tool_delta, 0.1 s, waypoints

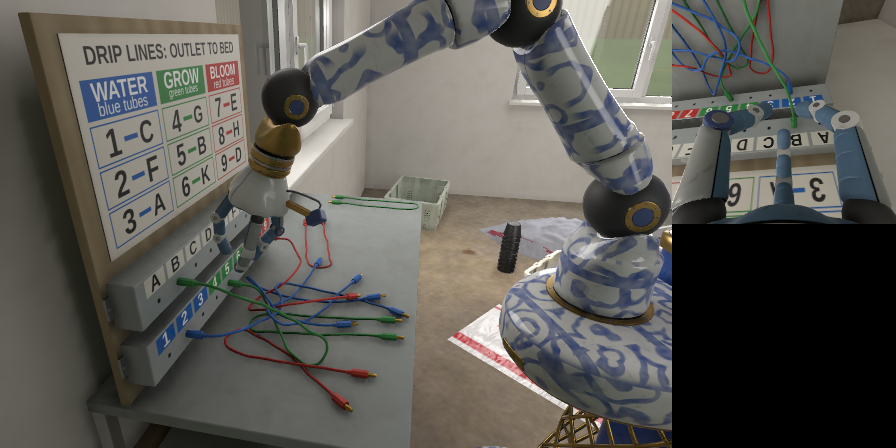R -145 310 588, -35 93 7, -71 -22 -67, 33, tips 0 -24 146, 21 12 147, -22 12 147. Base. Camera 529, 0 40 92, 100 0 0

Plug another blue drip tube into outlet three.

R507476510506505537501t500500500i500500500m500500500 B500501500
